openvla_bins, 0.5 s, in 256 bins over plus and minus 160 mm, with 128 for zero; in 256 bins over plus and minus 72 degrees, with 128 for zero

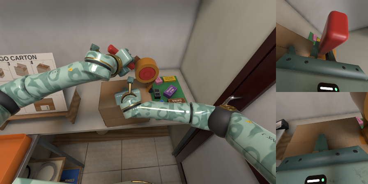R -67 -11 632, -22 -33 92, 97 -21 16, 0. L -41 -128 520, 33 -29 90, 74 -52 -44, 22. Base. Head 5 49. Camera 673, 0 -66 -75

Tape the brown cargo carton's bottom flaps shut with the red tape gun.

128 128 128 128 128 128 0 91 132 125 128 129 126 0 128 128 128 128 128
